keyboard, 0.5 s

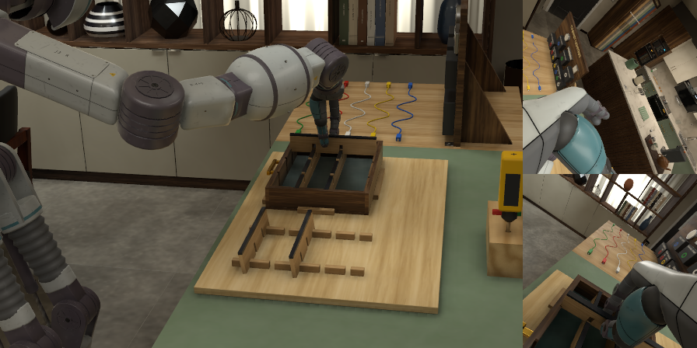R 129 709 1938, 2 100 3, 24 -4 97, 3, tips 22 46 153, 30 68 155, 6 69 154. L 67 151 1802, 64 21 -74, -63 -40 -66, 119, tips 21 14 152, 30 -130 154, 6 -130 154. Camera 807, -1 38 92, 100 3 0

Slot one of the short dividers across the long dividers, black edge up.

R> d1 f8 s1 i1 j1 x3 thumb 1 7 -3 index 0 -6 -2 middle 1 -3 -2
